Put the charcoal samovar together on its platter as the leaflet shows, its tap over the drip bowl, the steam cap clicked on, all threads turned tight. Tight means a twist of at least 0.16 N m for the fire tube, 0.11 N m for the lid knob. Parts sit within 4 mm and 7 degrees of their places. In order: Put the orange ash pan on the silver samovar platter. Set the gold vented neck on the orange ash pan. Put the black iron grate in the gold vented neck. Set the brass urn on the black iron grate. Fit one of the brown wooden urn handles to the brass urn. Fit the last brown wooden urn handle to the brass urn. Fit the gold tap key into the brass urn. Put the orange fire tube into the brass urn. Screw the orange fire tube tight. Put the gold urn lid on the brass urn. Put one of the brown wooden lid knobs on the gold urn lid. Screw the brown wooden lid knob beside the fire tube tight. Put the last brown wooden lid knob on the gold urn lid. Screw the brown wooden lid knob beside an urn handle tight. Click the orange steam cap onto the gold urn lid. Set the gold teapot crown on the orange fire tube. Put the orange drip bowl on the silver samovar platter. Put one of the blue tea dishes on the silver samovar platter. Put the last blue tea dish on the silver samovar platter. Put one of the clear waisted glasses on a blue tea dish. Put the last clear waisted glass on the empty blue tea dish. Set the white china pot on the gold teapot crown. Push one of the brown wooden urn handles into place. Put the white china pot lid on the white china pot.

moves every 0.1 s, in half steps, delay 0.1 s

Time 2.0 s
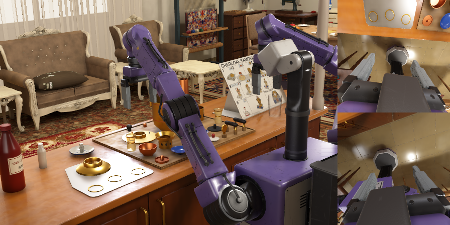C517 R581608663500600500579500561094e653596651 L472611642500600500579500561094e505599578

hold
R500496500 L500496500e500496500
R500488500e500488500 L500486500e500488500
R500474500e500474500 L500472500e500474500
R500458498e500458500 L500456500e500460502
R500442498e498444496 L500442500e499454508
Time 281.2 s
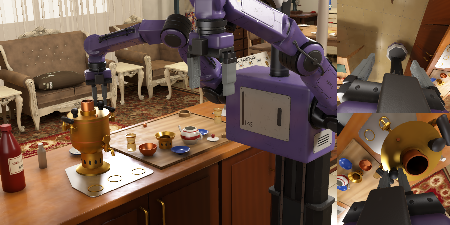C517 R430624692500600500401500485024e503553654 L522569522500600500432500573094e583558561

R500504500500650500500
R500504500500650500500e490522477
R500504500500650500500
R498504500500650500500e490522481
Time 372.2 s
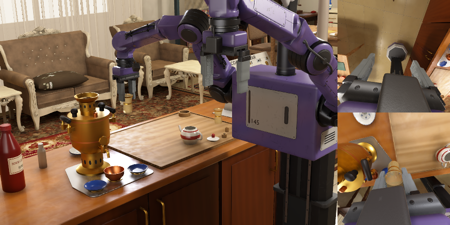C517 R454624704499600501573500568041e520549654 L530569526500600500431500572094e590558566

R480508349e539514457
R468508350e526506478
R459506353e514496499
R445504358498498500500e492498505
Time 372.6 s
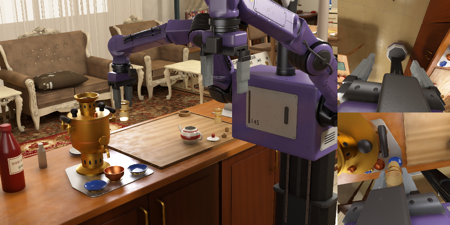C517 R452624681500600501572500569041e527552646 L530569526500600500431500572094e590558566

R435504361e473500512
R425508365e454514508
R420520370498498500500e440528499
R421544380e431544487
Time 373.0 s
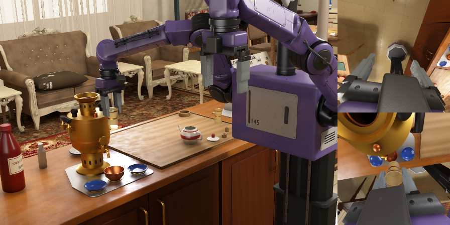C517 R443625660500600501572500569041e524552647 L530569526500600500431500572094e590558566

R427570391e430556477
R443602414e436562473
R459624439e446564470
R477638464e456562471
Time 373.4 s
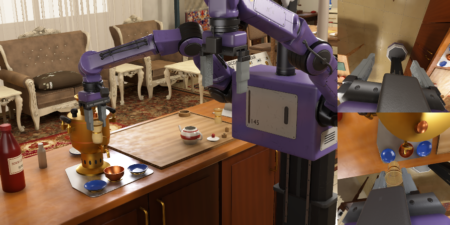C517 R432633643500600501572499570041e514559644 L530569526500600500431500572094e590558566

R489638483e464558475
R496622494
R500598498
R500568500
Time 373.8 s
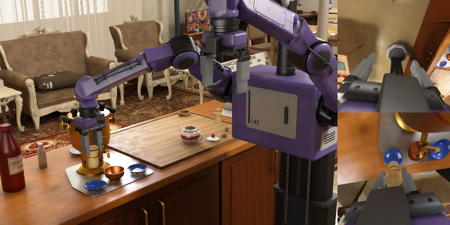C517 R429653638500600500571500570041e507568640 L530569526500600500431500572094e590558566

R500544500
R502526500
hold
hold
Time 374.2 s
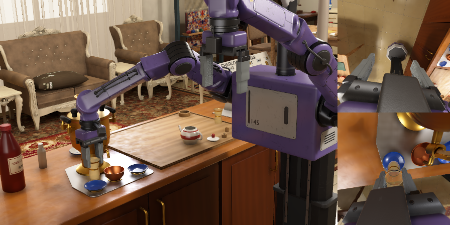C517 R429662638500600500571500570041e505572639 L530569526500600500431500572094e590558566

R500500500
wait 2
R500514500
R500530500
R500536500
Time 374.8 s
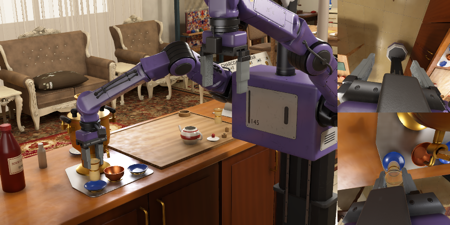C517 R429663638500600500571500570041e505572639 L530569526500600500431500572094e590558566

R500532500
R498524500
R500520500
R500518500
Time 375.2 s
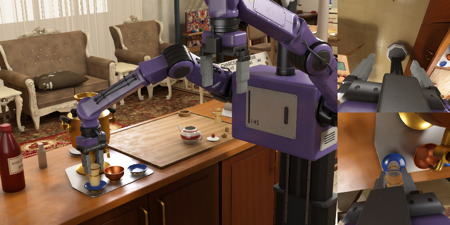C517 R429668638500600500571500570041e504575639 L530569526500600500431500572094e590558566

R500516500
hold
hold
hold
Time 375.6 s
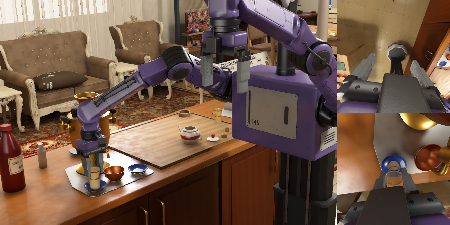C517 R429671638500600500572500570041e503576638 L530569526500600500431500572094e590558566

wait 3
R502502498
hold
hold
R502502500500500500513
hold
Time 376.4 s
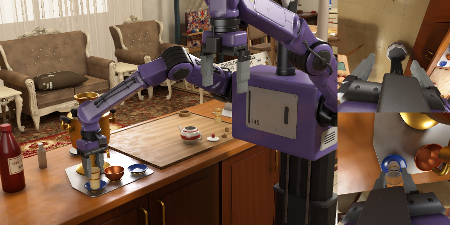C517 R429671638500600500571500570041e503576638 L530569526500600500431500572094e590558566

hold
hold
R500488500
R500468500
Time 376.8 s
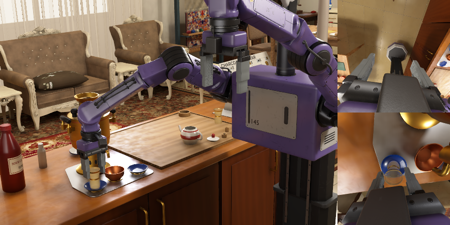C517 R429671638500600500571500570054e503576638 L530569526500600500431500572094e590558566

R500440500e518474503
R500408500e525462506
R502384504500500500504e531452512
R505364510e536442519
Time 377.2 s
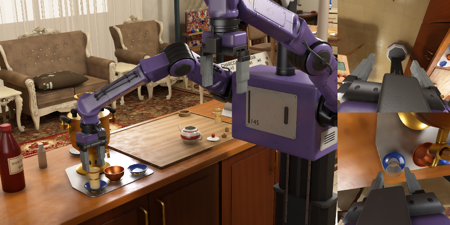C517 R429662638500600500571500570054e505573639 L530569526500600500431500572094e590558566

R518368529e542436523
R537386561e550432526
R555422592e554436526
R569458617e554442524
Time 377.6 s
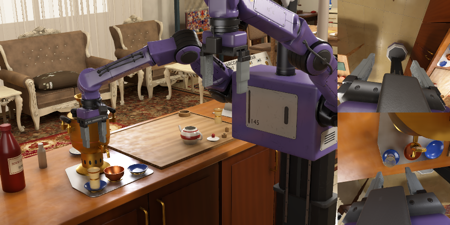C517 R432643643499600500571501570058e511563642 L530569526500600500431500572094e590558566

R576484629e550452524
R578498634e544458525
R580504634e538462527
R580504634e532466530
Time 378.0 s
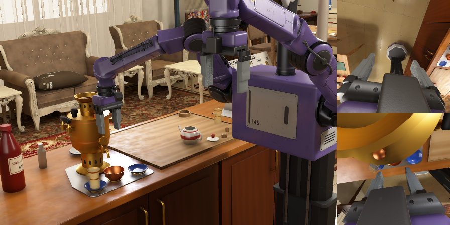C517 R443639662499600499571501570058e519555646 L530569526500600500431500572094e590558566

R580506634e527468532
R581506636502502498500e521470535
R581506636e515472537
R581506636e509474539
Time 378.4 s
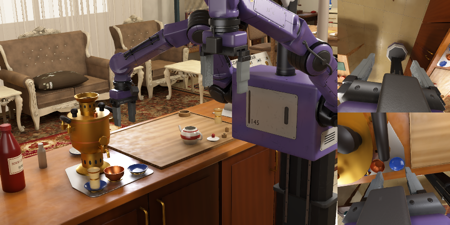C517 R455640683499600499572501570058e524549651 L530569526500600500431500572094e590559566

R581506636e505476544
R581506636e502476548
R581506636e496478554
R583506636e486486547
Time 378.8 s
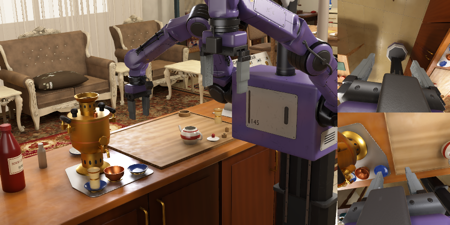C517 R467640704500600499572501569058e525545658 L530569526500600500431500572094e590559566

R583506636502502500500e475492544
R583506636e461502539
R581504636e453504546
R581504636e452504560
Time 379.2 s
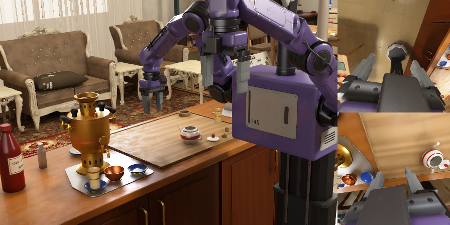C517 R480641724499600499572501569058e523543666 L530569526500600500431500572094e590558566

R581504638e447508566
R581504638e450510578
R583504638e444518583
R585504636e442526587
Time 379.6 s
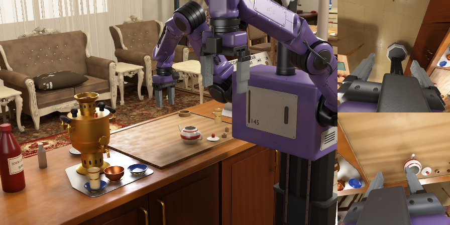C517 R492642745499600499573501569058e515544676 L530569526500600500431500572094e590558566

R588504634e443532591
R592502631e447538596
R598500627502502500500e453542600
R604500622e454552604
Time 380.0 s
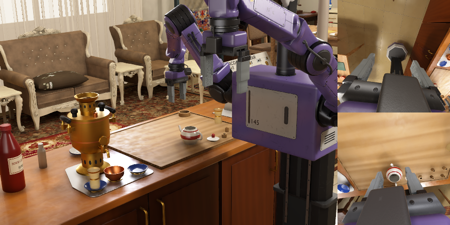C517 R505642765499600499573501569058e507547690 L530569526500600500431500572094e590558566

R609500618e454564606
R615500614e456574610
R619498609504500498500e465584615
R620498605e477592618
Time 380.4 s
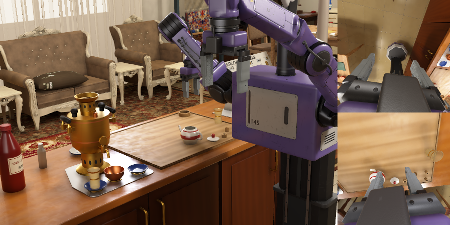C517 R521642783499600498573502568058e501556706 L530569526500600500431500572094e589559565

R613500594e489592613
R594506577502500498500e476626602
R577510564e469664597
R566514555e477686590
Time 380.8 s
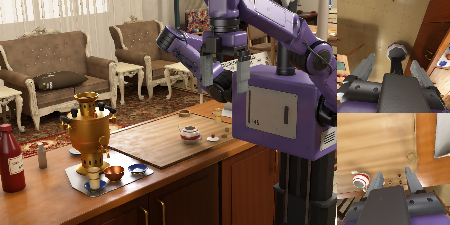C517 R538643797499600498574502568058e498570724 L530569526500600500431500572094e590558566

R564532553e502676584
R566562551e528648574
R557582542e532606556
R542586527e525566532
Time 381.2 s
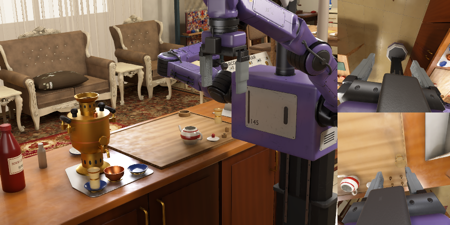C517 R547648805500600499573501568058e496597737 L529570526500600500431500572094e590558566

R521572512e511532513
R506552504e502514504
R500532500502500500500e500504502
Re498502498
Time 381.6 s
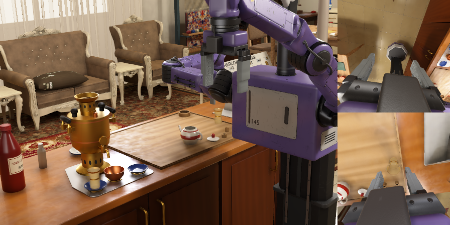C517 R551660807500600499574501568058e499605741 L530569526500600500431500572094e589559565

hold
hold
hold
hold
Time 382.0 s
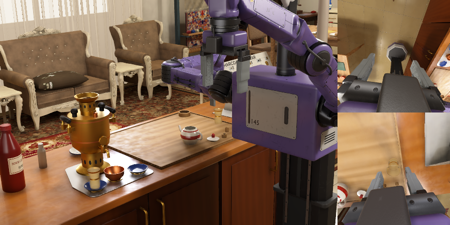C517 R551661807500600500574500568058e499606741 L530569526500600500431500572094e589559565

hold
R500502500
R502516496
R503534492
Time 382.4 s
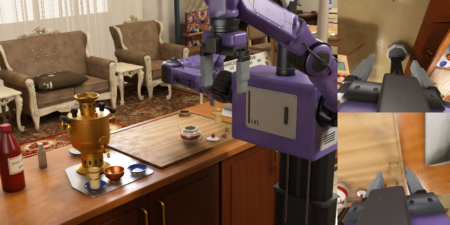C517 R551661807500600500574500568058e499606741 L530569526500600500431500572094e589559565

R503548492
R502552494
R500546498
R500536498
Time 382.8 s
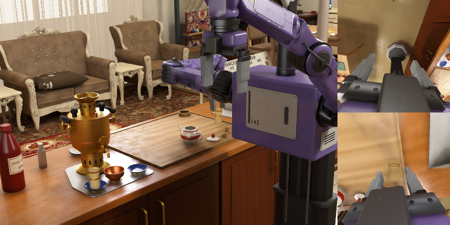C517 R551668806500600500574501568058e499606741 L530569526500600500431500572094e589559565

hold
R502510500
hold
R502500500500500500497
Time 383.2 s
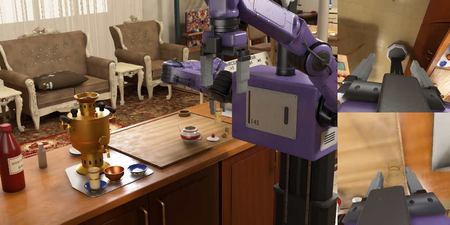C517 R551671806500600500574500568058e499606741 L530569526500600500431500572094e589559565

R500500500
R500500500500500500497
hold
R500500500500500500497
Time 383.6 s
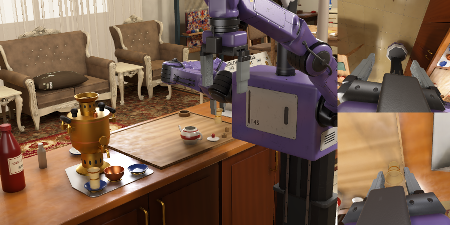C517 R551671806500600500574500568051e499606741 L530569526500600500431500572094e589559565

hold
R500498500500500500497
hold
R500500500500500500497
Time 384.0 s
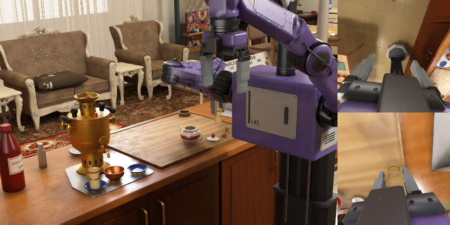C517 R551671806500600500574500568045e499606741 L530569526500600500431500572094e589559565

R500500500
R500500500500500500497
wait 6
Re498506500
Le502496502
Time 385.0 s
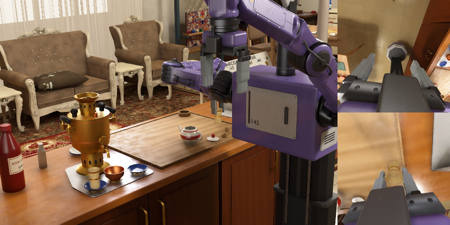C517 R551671806500600500574500568043e499606741 L530569526500600500431500572094e589559565

R500488500e498508498
R500468500e496504498 Le504492502
R496450494
R487440483
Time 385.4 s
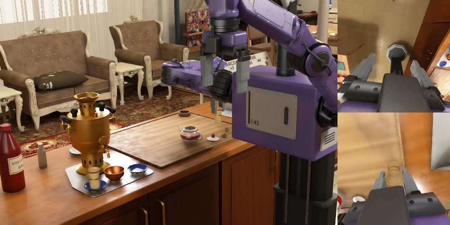C517 R551669806500600500574500568043e499607741 L530569527500600500431500572094e589559565

R467446462
R445458440
R422466420
R406474403
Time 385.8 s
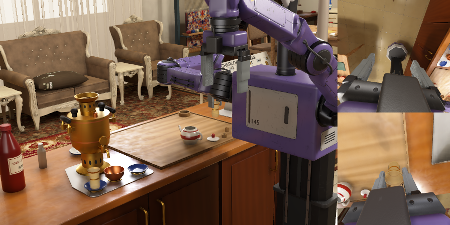C517 R546661801500600500574500568043e494605737 L530569526500600500431500572094e590558566

R398474394
R395474390
R395474388
R395474388498498500500
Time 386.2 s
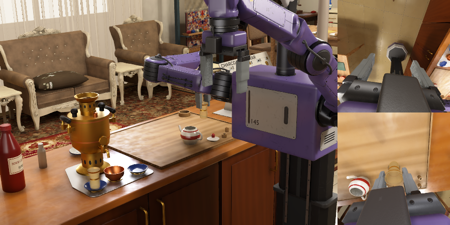C517 R530657785500600500574500568043e483598719 L530569526500600500431500572094e590558566

R395474388
R393474388
R393474386e492476340
R393472388e504480341
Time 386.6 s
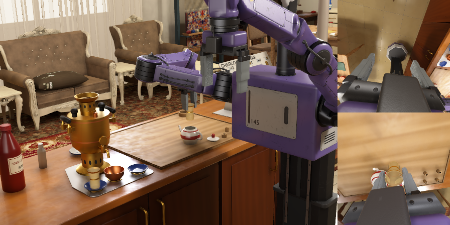C517 R514653768500600500573500568043e476592696 L530569526500600500431500572094e590558566

R393472388e518484344
R393472388e531482349
R395474386e543482354
R397474386e554482362
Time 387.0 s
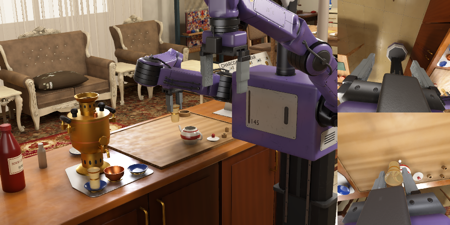C517 R498649750500600500573500568043e478589672 L530569526500600500431500572094e590559566

R401474381e564482371
R404474379e571484380
R408472375500498502500e580482390
R412474372e583486399
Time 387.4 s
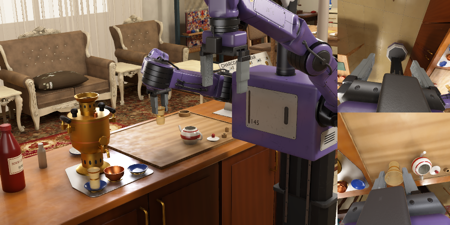C517 R483646732500600500573500568043e487587651 L530569526500600500431500572094e590559566

R416474370e585486409
R420474366e586488421
R425476363e585488433
R429476361e584488441
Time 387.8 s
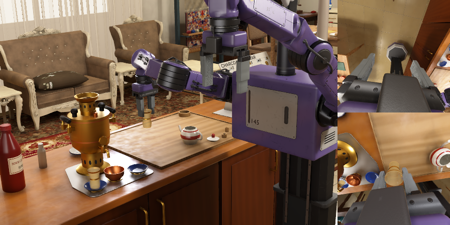C517 R470642712500600501572499569043e500586635 L530569526500600500431500572094e590558566

R435478365e574502448
R442478370e550554450
R451480381e521620456
R460484399e502648468
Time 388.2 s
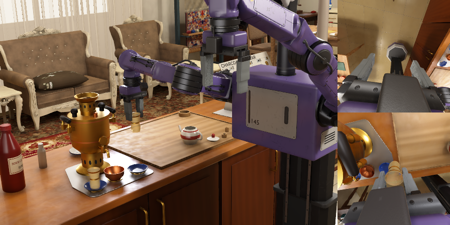C517 R461639692500600501573500569043e512586626 L530569526500600500431500572094e590558566

R470490418498498500500e497634482
R479494441e498592494
R489494463e498556500
R494494480
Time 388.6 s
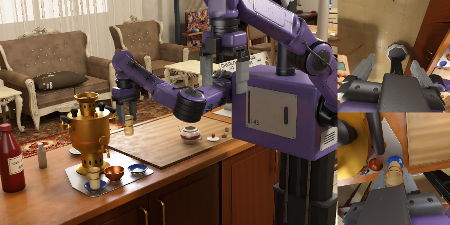C517 R456638679500600500572500569043e512607622 L530570526500600500431500572094e590558566

hold
hold
hold
hold
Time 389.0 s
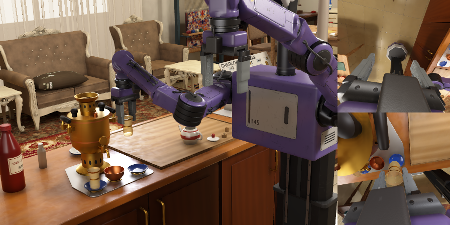C517 R456637677500600500572500569043e512610622 L530569526500600500431500572094e590558566

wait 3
R500498500
hold
hold
B498500500
B489500500
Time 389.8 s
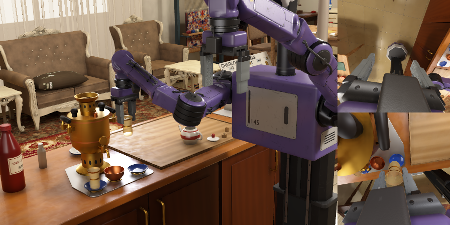C517 R455637677500600500572500569043e512610622 L530569526500600500431500572094e590558566

B475500500
B460500501
B448500501
R511494509 B439500501
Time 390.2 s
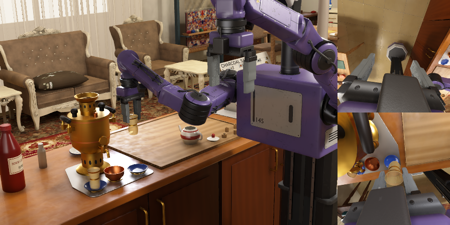C517 R462637684500600500572500569043e518610628 L536570533501600500431500572094e596558571

B434500501
B434500501
B437500502
B445500501
